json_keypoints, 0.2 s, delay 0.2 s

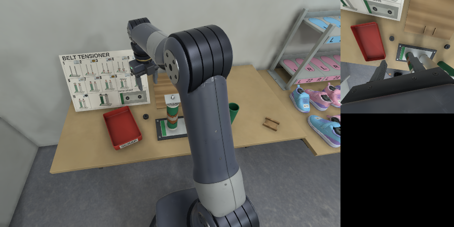R 571 161 254, 0 -1 -100, 46 -89 1, 63. Base. Head -8 51. Camera 17 143 729, 62 -9 -78, -14 -99 0
{"arm": {"points": [571.0, 162.1, 373.9, 551.9, 197.6, 253.6, 590.2, 124.5, 254.2]}, "base": [0.0, 0.0, 0.000], "head": [-0.140, 0.890]}

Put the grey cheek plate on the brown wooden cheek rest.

{"arm": {"points": [548.6, 114.0, 424.2, 564.8, 150.8, 303.9, 533.1, 74.6, 304.6]}, "base": [0.0, 0.1, 0.000], "head": [-0.142, 0.889]}
